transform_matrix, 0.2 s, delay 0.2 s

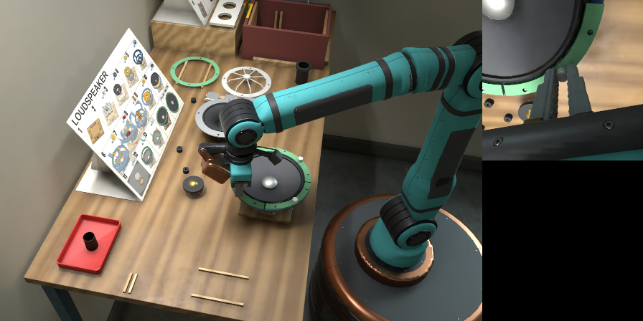R 569 224 932, 0 0 -100, -26 97 0, 12. Base. Camera 448 965 1848, 11 -67 -73, -98 -18 3
matrix: -0.966 -0.258 0.002 0.569 -0.258 0.966 0.001 0.224 -0.002 0.001 -1.000 0.932; gripper: 0.012
base: 0.000 0.000 0.000

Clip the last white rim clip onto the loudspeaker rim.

matrix: -0.966 -0.258 0.001 0.569 -0.258 0.966 0.001 0.223 -0.001 0.000 -1.000 0.935; gripper: 0.028
